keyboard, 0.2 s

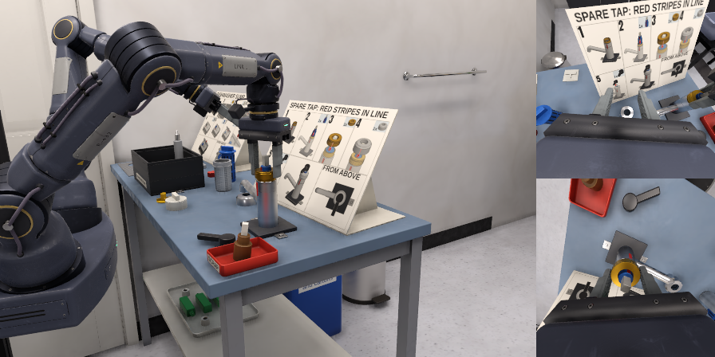R -14 237 943, 0 100 0, -83 0 56, 49. L -89 148 1155, 76 64 10, 13 0 -99, 44. Base. Camera 377, -1 26 97, 100 4 0

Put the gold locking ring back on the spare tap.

R> e24 x10
